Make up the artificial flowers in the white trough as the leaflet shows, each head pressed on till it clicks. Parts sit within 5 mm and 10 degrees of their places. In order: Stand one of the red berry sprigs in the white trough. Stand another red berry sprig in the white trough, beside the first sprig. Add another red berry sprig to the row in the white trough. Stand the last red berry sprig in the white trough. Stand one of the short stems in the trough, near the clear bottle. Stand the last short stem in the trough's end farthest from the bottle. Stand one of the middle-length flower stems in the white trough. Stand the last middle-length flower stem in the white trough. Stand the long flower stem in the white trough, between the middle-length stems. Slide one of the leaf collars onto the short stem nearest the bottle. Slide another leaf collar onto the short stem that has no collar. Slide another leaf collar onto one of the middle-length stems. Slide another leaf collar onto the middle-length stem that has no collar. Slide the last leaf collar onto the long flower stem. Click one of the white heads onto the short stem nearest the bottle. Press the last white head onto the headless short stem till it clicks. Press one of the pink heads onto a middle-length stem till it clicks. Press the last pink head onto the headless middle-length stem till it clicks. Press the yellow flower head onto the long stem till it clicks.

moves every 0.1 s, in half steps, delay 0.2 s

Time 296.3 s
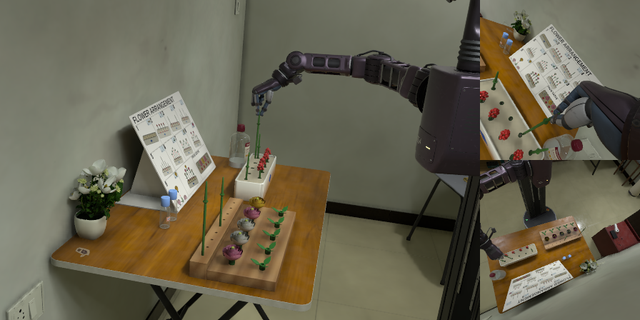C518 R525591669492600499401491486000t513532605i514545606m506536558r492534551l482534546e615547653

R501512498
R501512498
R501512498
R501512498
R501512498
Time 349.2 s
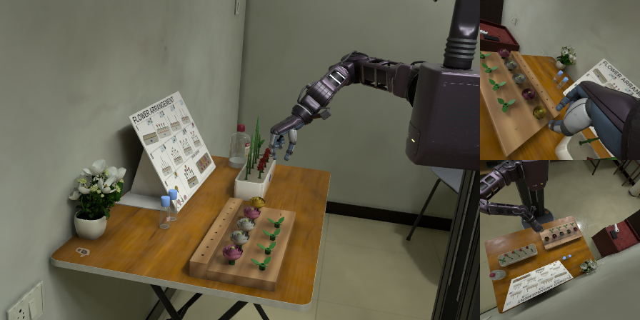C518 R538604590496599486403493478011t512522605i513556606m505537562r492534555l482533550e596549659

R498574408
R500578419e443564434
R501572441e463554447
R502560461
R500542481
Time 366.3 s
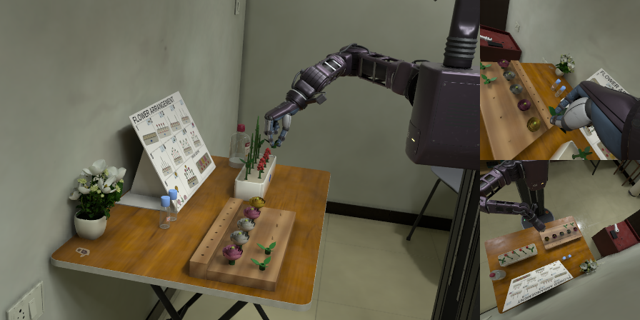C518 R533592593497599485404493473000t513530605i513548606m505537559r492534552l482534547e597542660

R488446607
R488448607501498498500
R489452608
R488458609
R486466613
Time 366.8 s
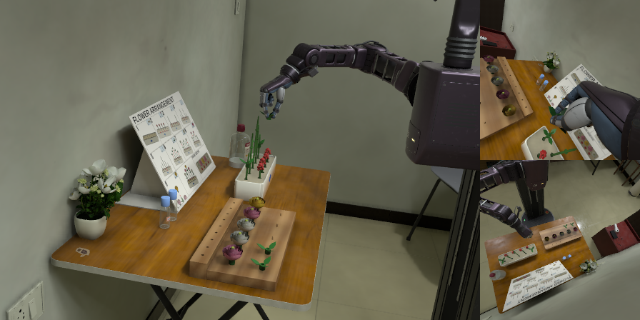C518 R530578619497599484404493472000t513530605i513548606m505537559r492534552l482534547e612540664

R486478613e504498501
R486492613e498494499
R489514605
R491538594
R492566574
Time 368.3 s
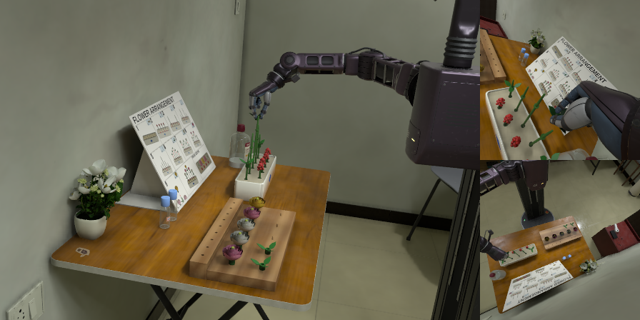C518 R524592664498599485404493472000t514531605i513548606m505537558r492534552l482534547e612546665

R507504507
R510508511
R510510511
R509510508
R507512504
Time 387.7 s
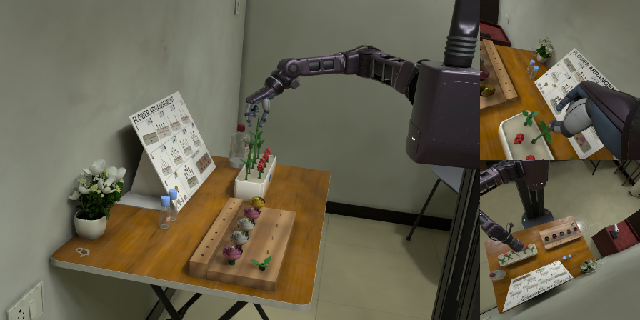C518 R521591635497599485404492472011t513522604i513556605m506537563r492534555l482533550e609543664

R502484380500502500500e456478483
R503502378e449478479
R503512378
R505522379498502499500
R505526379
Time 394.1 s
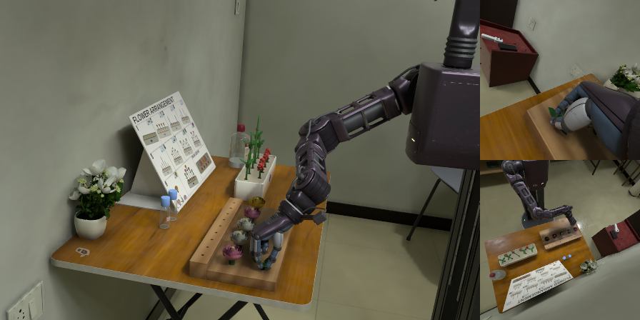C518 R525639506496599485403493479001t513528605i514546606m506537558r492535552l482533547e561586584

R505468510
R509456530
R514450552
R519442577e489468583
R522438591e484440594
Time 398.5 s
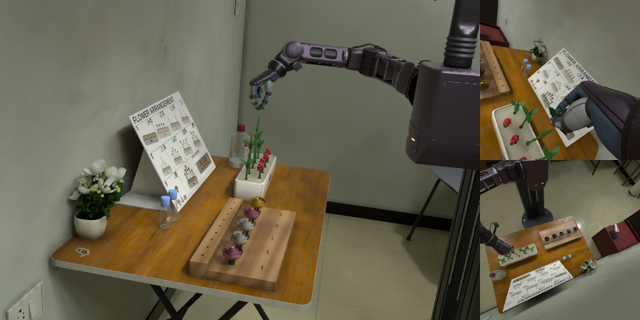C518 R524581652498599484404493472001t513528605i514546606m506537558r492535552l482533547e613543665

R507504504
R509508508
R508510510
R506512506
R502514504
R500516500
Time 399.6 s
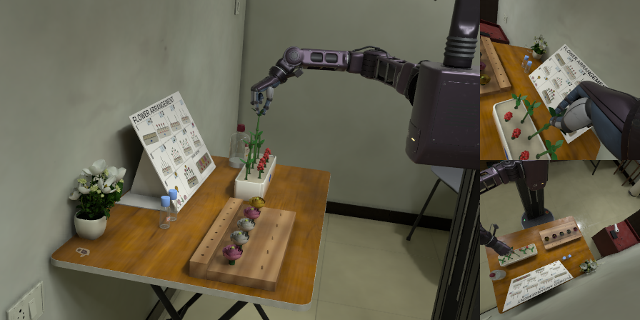C518 R525587654498599484404493472001t513528605i514546606m506537558r492535552l482533547e614545665

R498530496
R494526494
R493520493
R492516495
hold
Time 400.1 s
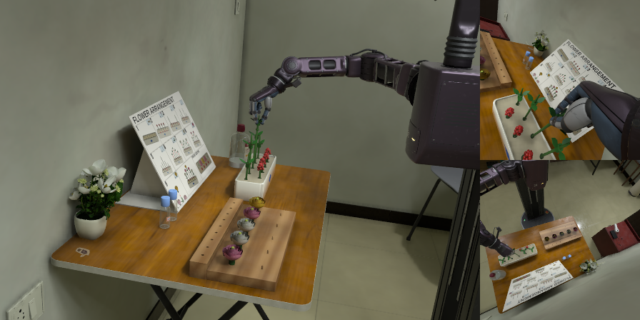C518 R524595654498599484404493472001t513528605i514546606m506537558r492535552l482533547e613547665

R499504497
hold
hold
hold
Rt499502499i500498499
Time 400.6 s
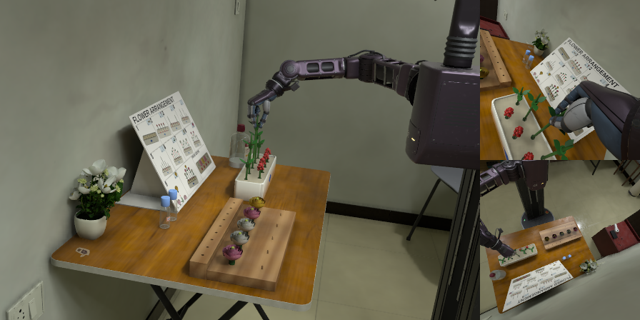C518 R523597653498599484404493472001t514528605i514546605m506537558r492535552l482533547e612547665

Rt501500500i500499500
Rt500498500i500502500
Rt500496500i499504500
Rt499493500i499509500m500500501r500500501l500500501
Ri499510500m500500502r500500502
Rt499497500i499506500
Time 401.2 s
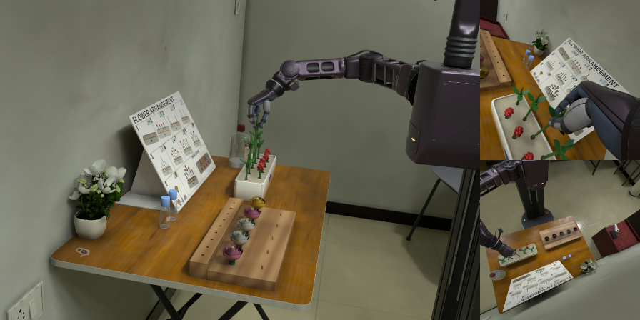C518 R523597653498599484404493472005t514525605i513548605m506537558r492535552l482533547e612547665

Rt500501500i500502500m500500502r500500502l500500501
Rm500500502l500500501
Ri500499500l500500501
Rr500499501l500500501
Rm499500501
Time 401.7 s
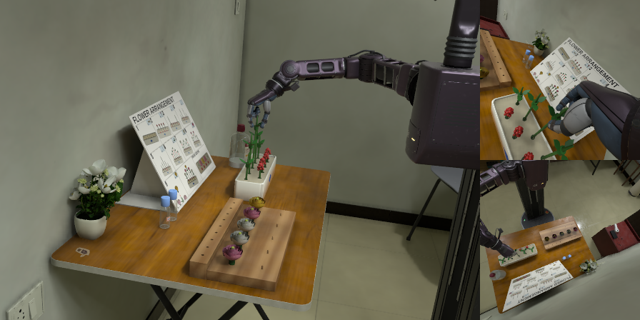C518 R523597653498599484404493472011t513522605i513556606m506537561r492535554l482533549e612547665

hold
Rt499495500i500505500m500500501
R501492498t499484500i500517500
R501484498t500483500i500518500
R501462498
R501444496t500494499
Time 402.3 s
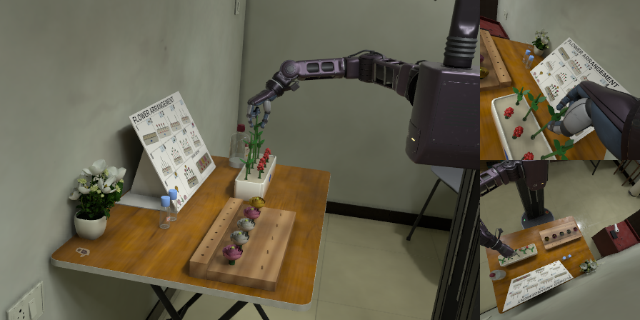C518 R523597653498599484404493472018t513518605i513560606m505537562r492534555l482533549e612547665

R502432489502500501500
R501428479
R502430456505500503500
R503432430507500504500e506476499
R503448404508500505500
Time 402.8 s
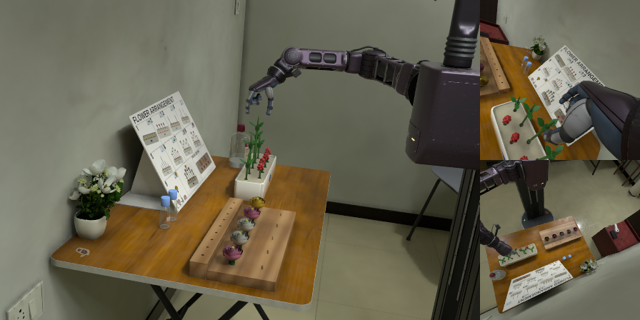C518 R523584652497599485404493472037t513506604i513574606m506537562r492534555l482533549e613545665

R504466388509500508500
R503494378509500508500
R501512374509500508500
R500528379507500507500
R500536379507500507500e446492484
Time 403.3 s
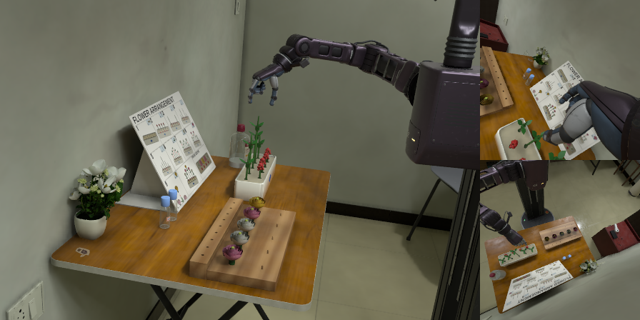C518 R524574630491599492405489471037t513505604i513574606m506537562r492534555l482533549e612540664

R501544381507500507500e434492476
R499550380509500508500
R499554387511500509500
R500552395511500509500
R500544412514500512500
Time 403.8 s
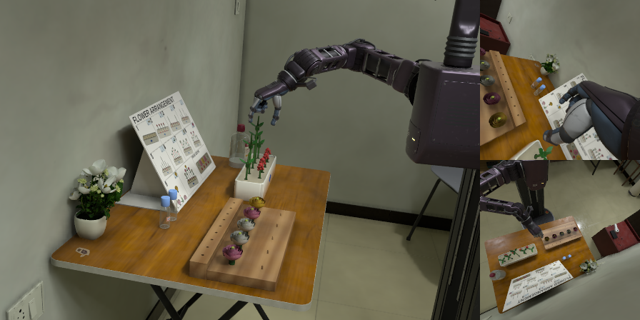C518 R524583602485599499405486471037t513505604i513574606m506537562r492534555l482533549e597539660

R501534429516500513500
R503526447519500515500e444512458
R503522454521500516500e448508459
R502528446516500515500e442512446
R501538429514500512500e430504428
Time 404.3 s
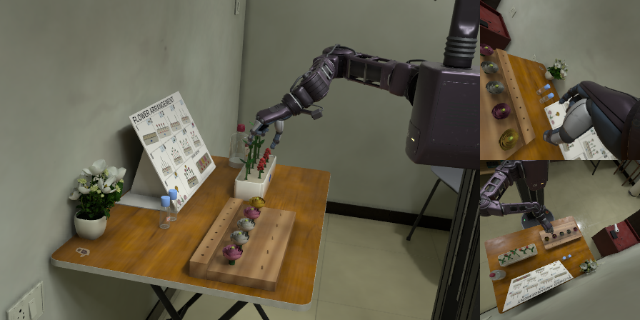C518 R524593583476597511407481469037t513505604i513574606m506537562r492534555l482533549e579543649

R499550411511500509500e417496396
R496558400510500507500e416492376
R496568397507500504500e424494360
R492574402505500503500e439498360
R488580413504500505500e455522371
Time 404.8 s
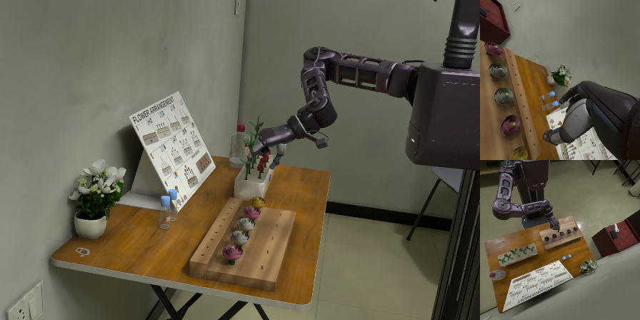C518 R523603566467592521409475466037t513505604i513574606m506537562r492534555l482533549e562544628

R484586425
R485580450502500501500
R484564473
R489542491
R494522498e500514488
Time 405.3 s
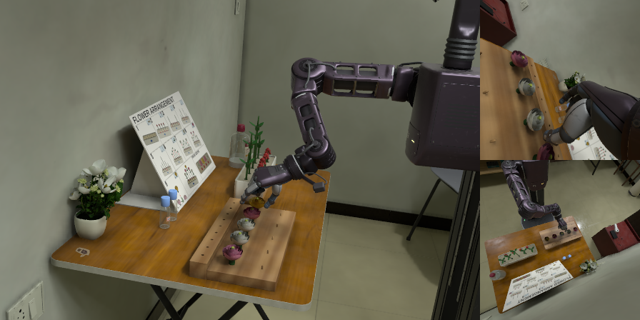C518 R520622546465590524410474466037t513505604i513574606m506537562r492534555l482533549e552551602

R498508499e500502493
hold
hold
hold
hold
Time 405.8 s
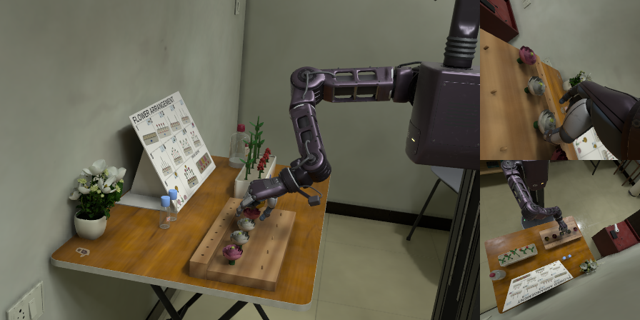C518 R518628545465590525410474466037t513505604i513574606m506537562r492534555l482533549e552555599

hold
R502500501
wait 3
R497508501
R492520505502500501500
R487534508e506536509
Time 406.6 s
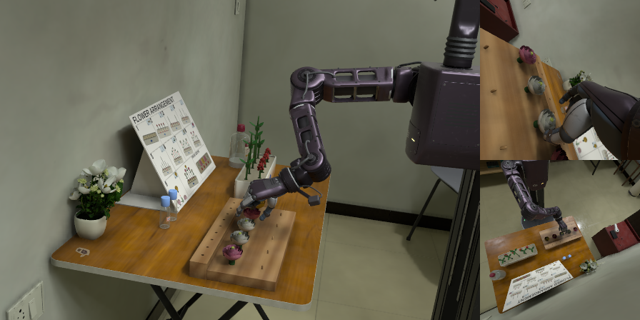C518 R518628546465590524410474465037t513505604i513574606m506537562r492534555l482533549e552555599

R485542509e510550514
R486534510e511546517
R491524506e508532513
R496510502
hold
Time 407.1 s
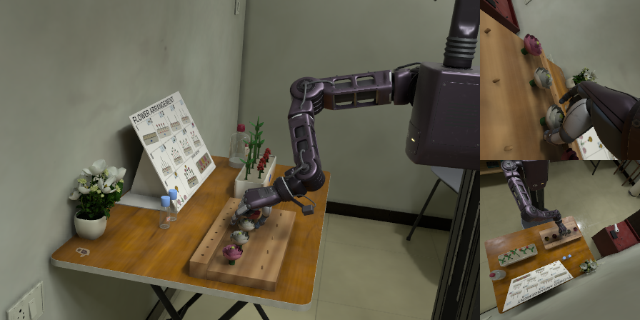C518 R515635548465590525410474465037t513505604i513574606m506537562r492534555l482533549e554563601

hold
hold
R503502499t500506500i500496500
R503502499498500499500e507516512
Rt500506500e508520513
R500502500t500505500i500496500
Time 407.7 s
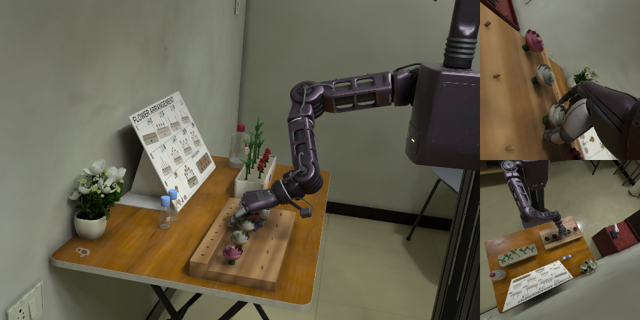C518 R514637548464590525410474465034t512508604i513572606m506537562r492534555l482533549e554565602

Ri500496500
R499502497t500503500i500496500
R501502498t500503500i500495500
R500504500t500499500i500495500
Ri500494500
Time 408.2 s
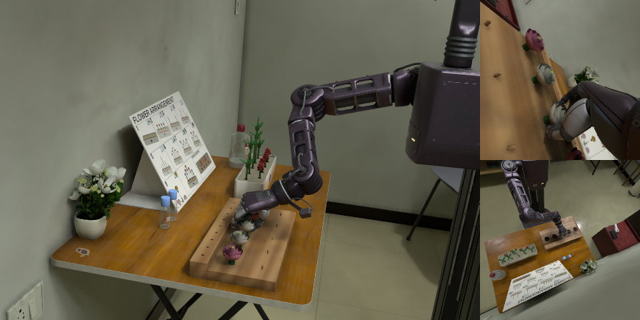C518 R514637548465590524410474466025t513513604i513566606m506537562r492534555l482533549e555568604

R500504500i500494500
R500506500i500494500
Ri500494500
R500508500i500493500
R500510500500500500500t500505500i500495499
R500514500t501507500i501494498m500500499r500500498l501500498e505518503
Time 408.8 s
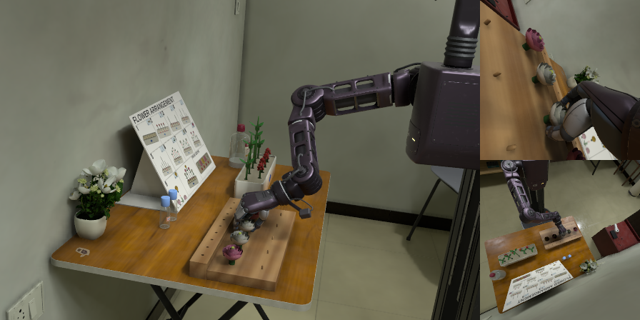C518 R514638548465590524410474466022t512512604i513558606m506537561r492534555l482533549e556568604

R500516500i501494498m500500498e508524505
Rt500508499i501493498r500500497
Rm500499499l500500498
R502508501i500495499m500499499r500500498
R502504501r500500498e505510508
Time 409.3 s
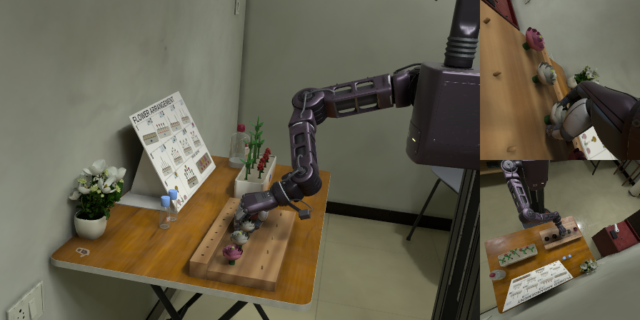C518 R514638548464590524410474466020t513514604i513554605m506538557r492534553l483533548e556570605

R502502501e506514506
Rr500501499l500501499
hold
hold
R500496500r499501499
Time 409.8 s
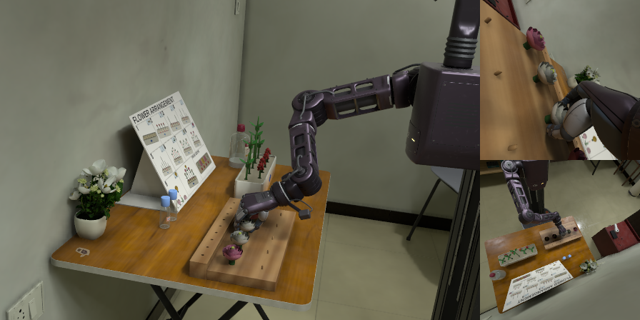C518 R514638548465590524410474465018t513515604i513554605m506538555r492534551l482533546e557572606

R500484500
R502462504t500506500i500496500
R504442512t500505500i500497500
R507426533m500499501r500500501e498444544
R510418554i501496499e504432563
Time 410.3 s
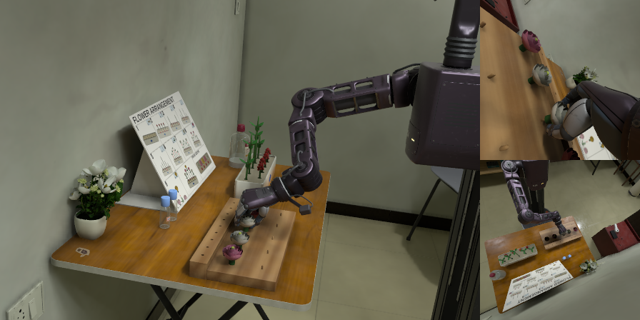C518 R514634549465590524410474466019t513515604i513554605m506538555r491535550l482534545e557570607

R513420575l500500501e517432580
R516424589t500506499i501495498e533440593
R517430599t500507499e546442602
R519434603i500495499r500500499l501500499e558442602
R519442603t500507499e567448599
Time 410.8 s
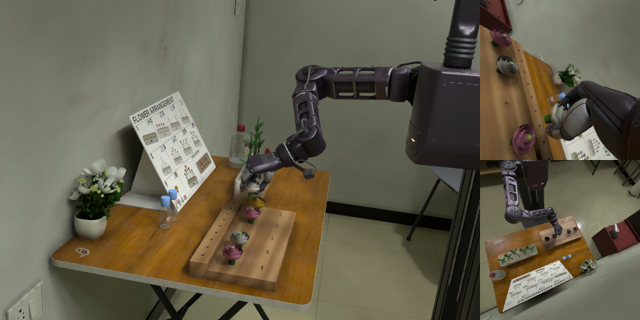C518 R517616565465590524410474465018t513515604i513554605m506537556r491535551l482534546e559556623

R519444606e581452596
R519446606e590456590
R518446607t499505500i500496499e600460584
R519450606500500500500e607468574
R519450606i501496499r500500501l500500501
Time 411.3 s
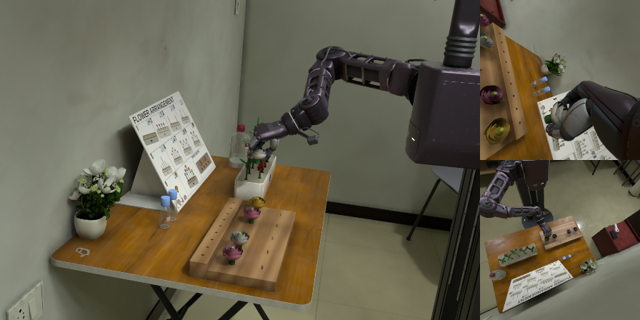C518 R521602591465590524410474465018t513515604i513554605m506537556r491535550l482534545e576544646

R518452607
R518452607
R517456609t499507499i500495499
R516458611r500500499
R515462612500498500500l500500499
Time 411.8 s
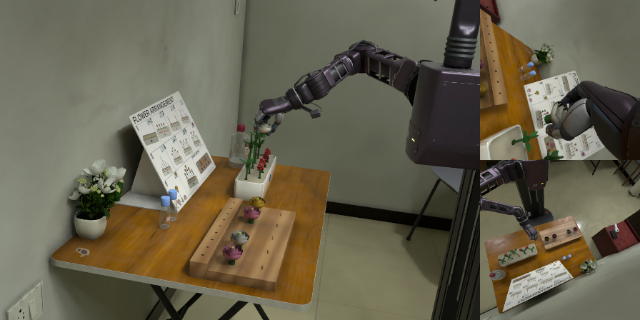C518 R525590617464590524410474465019t513514604i513555605m506537556r492535551l482534546e603539662

R514466614t500507499
R511472615
R512482617
R507496617503500499500
R503512616
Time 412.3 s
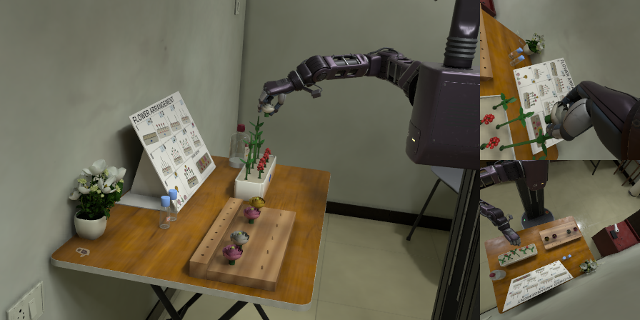C518 R528582645464590523410473465018t513515604i513555605m506537556r492535550l482534545e626545667

R499534612
R495550602502500501500
R494568589
R492578574
R493576555
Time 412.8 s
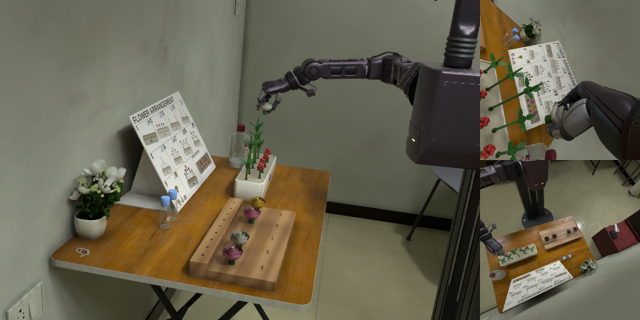C518 R528589671464590523410474464018t513515604i513555605m506537556r492535550l482534545e630548667

R494564534
R497540515
R499522504t499504500i501496499
R501506498
Rr500500501l501500501
